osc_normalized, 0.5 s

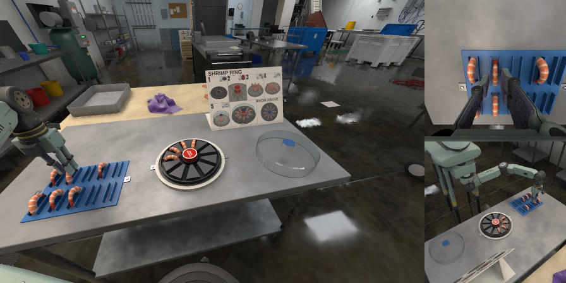R 692 406 910, 0 0 -100, -1 -100 0, 23. Base. Camera 240 -18 1313, 76 -17 -63, -21 -98 0

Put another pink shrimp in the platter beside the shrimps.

[0.000, -0.003, -0.066, 0.000, 0.000, 0.000, 0.89, 0.000, 0.000, 0.000]
